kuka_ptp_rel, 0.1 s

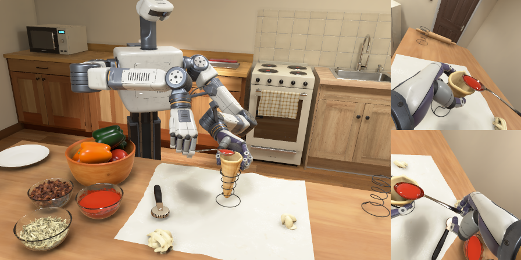R joints 99 14 -92 70 -112 80 -117, 684 -33 184, -8 -3 -100, 99 -11 -8, 3, tips 18 34 106, 18 60 108, 7 44 74, -10 40 66, -22 39 60. L joints 44 28 -49 105 -7 -72 133, 687 116 136, 75 -51 -43, -56 -83 0, 59, tips 15 -10 124, 24 -83 126, 6 -83 125, -10 -41 63, -21 -39 57. Torso joints 714. Base. Camera 1497 -317 609, -87 33 -37, 34 94 3

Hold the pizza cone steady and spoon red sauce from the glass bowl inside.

R: PTP_REL {A1 1.01, A2 -1.99, A3 -0.90, A4 -2.05, A5 -0.12, A6 1.92, A7 -1.46}
R: GRIP(2.1)
L: GRIP(43.6)
